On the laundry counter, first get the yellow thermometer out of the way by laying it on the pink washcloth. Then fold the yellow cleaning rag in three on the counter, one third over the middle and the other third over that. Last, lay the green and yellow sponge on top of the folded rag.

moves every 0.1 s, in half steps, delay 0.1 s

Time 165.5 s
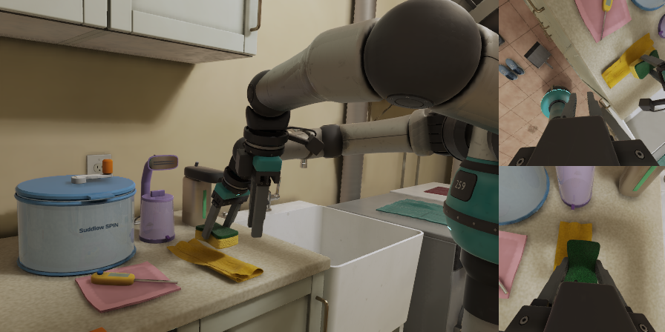C508 R482573474468589532571499571049e554514498 L506548411495597526480474594020e537485334

R495540486
R501534498
R500524500
hold
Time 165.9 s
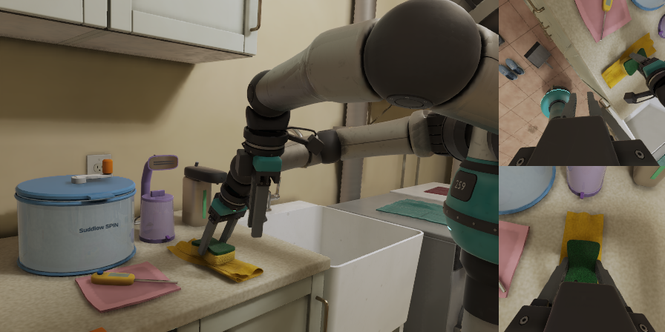C508 R481580471467589532570500571049e552517494 L506548411495597526480474594020e537485334

R500504500500498500515
hold
hold
hold
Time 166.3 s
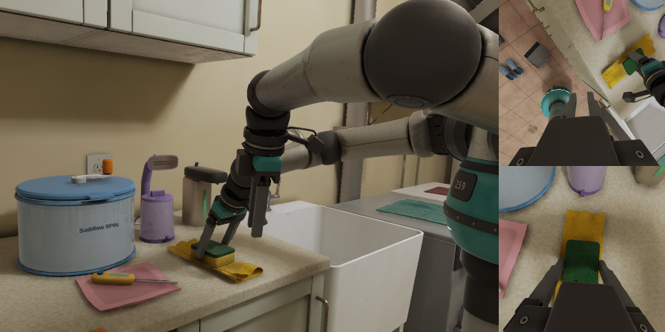C508 R481582471467589531569500572064e552518494 L506548411495597526480474594020e537485334

R500500500500500500514
hold
hold
hold
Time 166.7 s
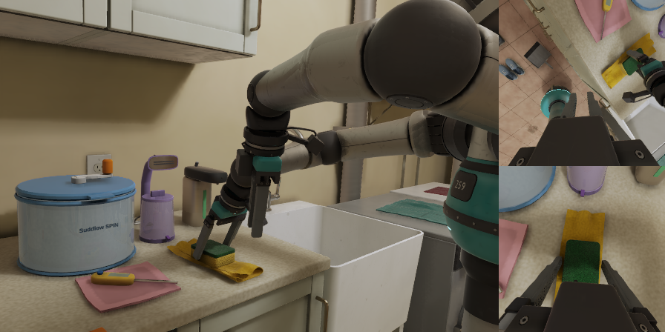C508 R481582471467589531569500572078e552518494 L506548411495597526480474594020e537485334

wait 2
R500492500
R501480498
R505462496
R510446497
R521434498
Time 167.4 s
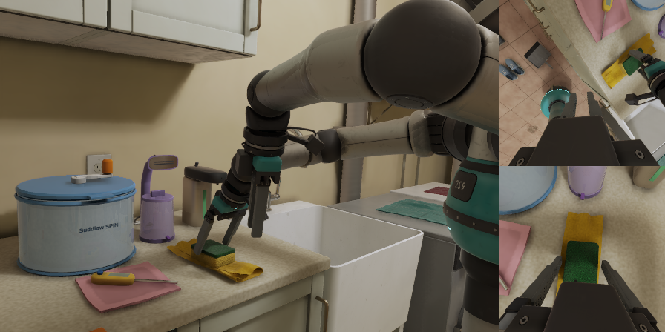C508 R481577470467589531569500572078e552516495 L506548411495597526480474594020e537485334

R534426500e512466521
R549428508e522462531
R553434511
R552444510
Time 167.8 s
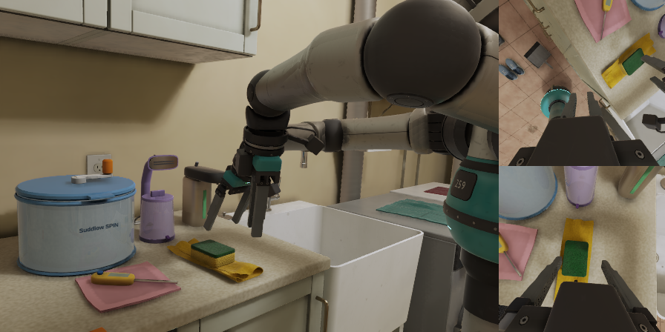C508 R488562471467589531569500572078e555509500 L506548411495596526480474594020e536485334

R543452509
R530468507501502498500
R518482503
R507492500
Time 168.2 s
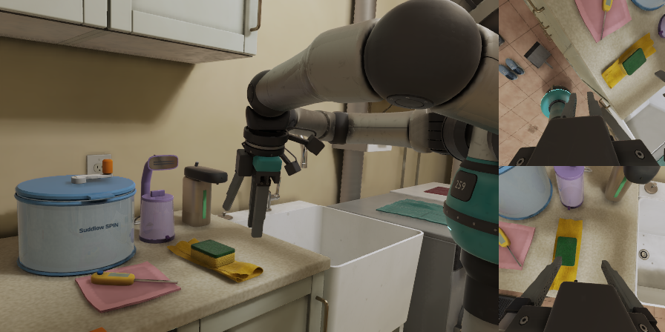C508 R497552472467589532569500572078e560505505 L506548411495597526480474594020e537485334

hold
hold
hold
hold
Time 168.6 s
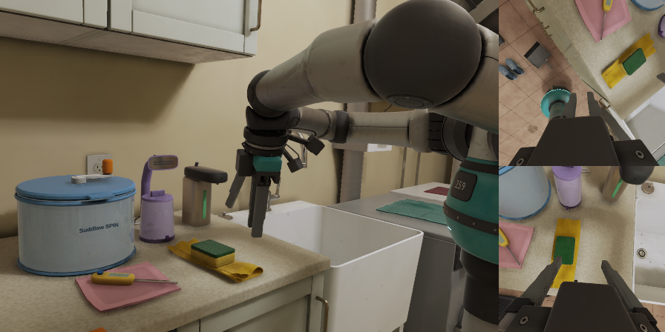C508 R498551473467589532570500572078e560505505 L506548411495597526480474594020e537485334

hold
hold
hold
hold
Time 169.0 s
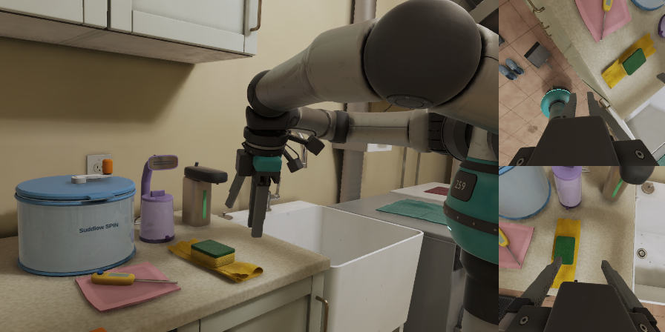C508 R498551473468589532570500572078e560505505 L506548411495597526480474594020e537485334

hold
hold
hold
hold
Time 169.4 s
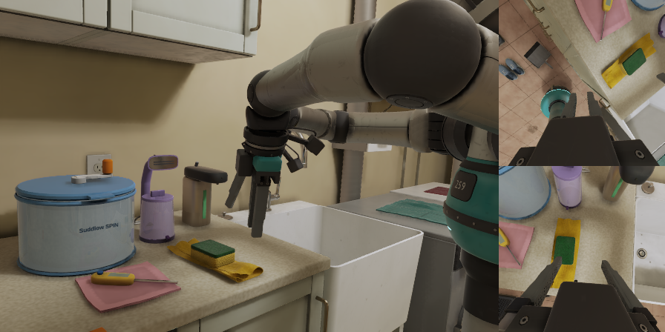C508 R498551473468589532570500572078e560505505 L506548411495597526480474594020e537485334

done
